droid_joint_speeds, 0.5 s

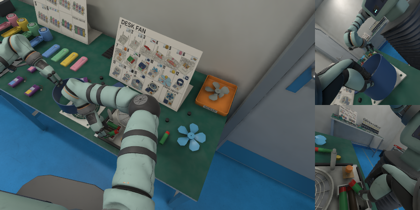R joints 91 18 -87 80 -127 140 8, 394 -44 66, 14 -28 -95, -90 -44 0, 13, tips 12 21 104, 13 58 105, 5 37 62. L joints 62 50 -40 60 -97 113 54, 541 227 112, -8 -28 -96, 27 92 -29, 0, tips 12 -34 104, 17 -42 105, 4 -43 105. Torso joints 225. Base. Camera 127 -276 738, 54 7 -84, 19 -98 4

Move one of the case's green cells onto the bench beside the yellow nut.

[-0.06, -0.02, -0.05, -0.07, -0.02, -0.05, 0.01, 0.83, 0.000, 0.000, 0.000, 0.000, 0.000, 0.000, 0.000, 0.000, 0.000, 0.00, 0.00, 0.00, 0.00, 0.00, 0.00, 0.00, 1.00, 0.000, 0.000, 0.000, 0.000, 0.000, 0.000, 0.000, 0.000, 0.000, 0.000, 0.000, 0.000, 0.000]
